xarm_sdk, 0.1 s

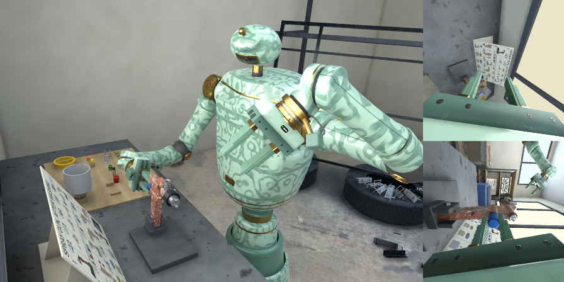R 459 -8 169, 1 100 1, -26 0 97, 22. L 439 401 435, 62 -35 -71, 70 -18 70, 52. Base. Camera 805 868 708, -51 -78 -37, -85 53 4
right.set_servo_cartesian([458.7, -7.8, 169.0, 89.6, 15.2, 179.1])
right.set_gripper_position(170)
left.set_servo_cartesian([439.0, 401.3, 434.7, 135.4, 7.6, 68.1])
left.set_gripper_position(399)
base.move(0.0, 0.0, 0.0)

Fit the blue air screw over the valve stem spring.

right.set_servo_cartesian([455.9, -6.0, 169.6, 89.5, 15.3, 179.3])
right.set_gripper_position(4)
left.set_servo_cartesian([438.7, 402.0, 434.5, 135.4, 7.6, 68.1])
